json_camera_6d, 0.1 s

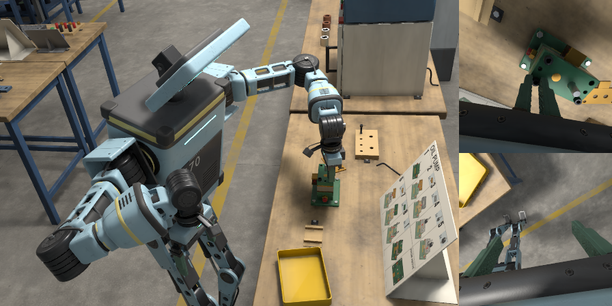R -78 246 1168, 11 80 59, -52 55 -65, 110. L 354 83 1656, 12 80 58, -6 -58 81, 12. Base. Camera 1196, -11 -80 -59
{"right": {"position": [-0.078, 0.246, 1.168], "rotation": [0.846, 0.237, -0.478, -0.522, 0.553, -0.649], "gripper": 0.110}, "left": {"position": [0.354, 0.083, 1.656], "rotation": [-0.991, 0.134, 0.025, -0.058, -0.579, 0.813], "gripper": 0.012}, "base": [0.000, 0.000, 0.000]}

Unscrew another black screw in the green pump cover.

{"right": {"position": [-0.078, 0.246, 1.168], "rotation": [0.846, 0.237, -0.478, -0.522, 0.553, -0.649], "gripper": 0.110}, "left": {"position": [0.354, 0.083, 1.656], "rotation": [-0.849, 0.386, -0.362, -0.516, -0.451, 0.728], "gripper": 0.000}, "base": [0.000, 0.000, 0.000]}
